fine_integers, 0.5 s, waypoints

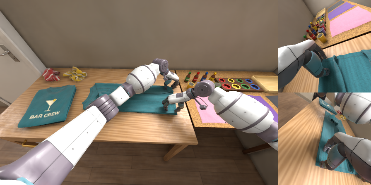R 577 -222 823, 0 0 -100, 28 96 0, 42, tips 21 26 153, 30 88 155, 6 88 155. L 788 -253 823, 0 0 -100, -27 96 0, 42, tips 21 -26 153, 30 -89 154, 6 -89 154. Base. Head 0 49. Camera 199 1 1426, 66 0 -75, 0 -100 0
57698,-22177,82348,-4479,-31080,-7,4238,2089,2550,15339,2990,8813,15488,590,8843,15457,78778,-25280,82293,-4298,31077,-31,4198,2067,-2636,15330,2990,-8894,15427,574,-8855,15437,0,0,0,9,8484

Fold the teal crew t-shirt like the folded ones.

57882,-21569,81764,-4451,-31016,-56,2433,2183,3420,15354,2989,7635,15507,592,7894,15458,78681,-24669,81673,-4316,31138,10,2638,2172,-3465,15336,2987,-8110,15428,579,-7996,15407,15,0,0,9,8478
